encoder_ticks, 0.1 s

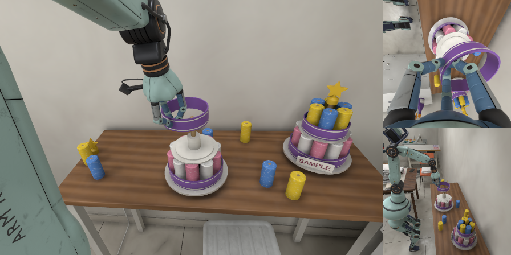R joints 4 -8 114 -4 54 24, 387 -45 272, 18 -8 -98, 88 -43 20, 0, tips 0 -13 145, 5 1 146, -5 1 146. Torso joints 251. Base. Camera -82 -164 559, 83 12 -55, 10 -99 -7
2095,1956,3343,2002,2668,2320,0,0,-13,145,5,1,146,-5,1,146,251,0,0,2048

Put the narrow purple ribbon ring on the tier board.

2119,1993,3397,1998,2574,2306,7,0,-1,138,-15,-9,132,16,-9,131,251,0,0,2048
